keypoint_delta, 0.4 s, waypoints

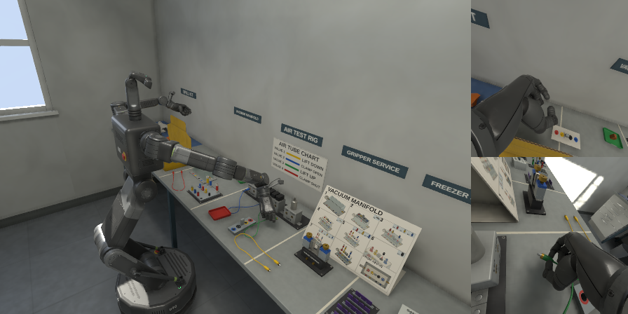R 227 881 1139, 25 97 1, 4 0 -100, 0, tips 18 37 105, 19 57 108, 7 44 63, -10 41 57, -22 41 52. L -334 554 1965, 71 64 -31, -40 1 -92, 7, tips 18 -31 107, 18 -63 108, 6 -43 74, -10 -41 66, -21 -39 60. Base. Camera 924, 1 41 91, 100 -3 0

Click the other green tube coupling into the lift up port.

R499393496509497513516497514t504525482i506474479m500500499r499501499l500501499 L499500499499499497503499505t500500500i500500500m500500500r500500500l500500500 B500500500
